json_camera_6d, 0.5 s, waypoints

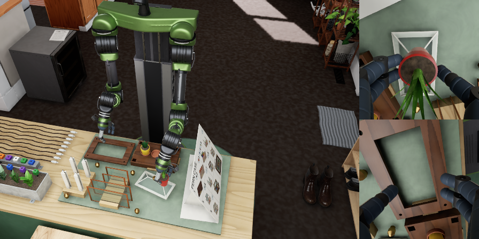R -418 96 1850, 0 71 70, 38 -65 66, 59, tips 0 -39 145, 12 38 146, -12 38 147. L -82 299 1636, -1 73 68, -57 56 -61, 45, tips 0 31 145, 12 -31 147, -12 -31 147. Base. Camera 2301, 1 -72 -69
{"right": {"position": [-0.418, 0.096, 1.850], "rotation": [-0.926, -0.264, 0.269, 0.376, -0.648, 0.662], "gripper": 0.059, "thumb": [0.000, -0.039, 0.145], "index": [0.012, 0.038, 0.146], "middle": [-0.012, 0.038, 0.147]}, "left": {"position": [-0.082, 0.299, 1.636], "rotation": [0.824, 0.395, -0.406, -0.566, 0.557, -0.607], "gripper": 0.045, "thumb": [0.000, 0.031, 0.145], "index": [0.012, -0.031, 0.147], "middle": [-0.012, -0.031, 0.147]}, "base": [0.000, 0.000, 0.000]}

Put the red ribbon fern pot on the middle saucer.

{"right": {"position": [-0.418, 0.096, 1.850], "rotation": [-0.926, -0.264, 0.268, 0.376, -0.648, 0.662], "gripper": 0.060, "thumb": [0.000, -0.039, 0.145], "index": [0.012, 0.038, 0.147], "middle": [-0.012, 0.038, 0.147]}, "left": {"position": [-0.144, 0.169, 1.775], "rotation": [0.787, 0.431, -0.441, -0.617, 0.536, -0.576], "gripper": 0.031, "thumb": [0.000, 0.019, 0.142], "index": [0.012, -0.020, 0.145], "middle": [-0.012, -0.021, 0.145]}, "base": [0.000, 0.000, 0.000]}
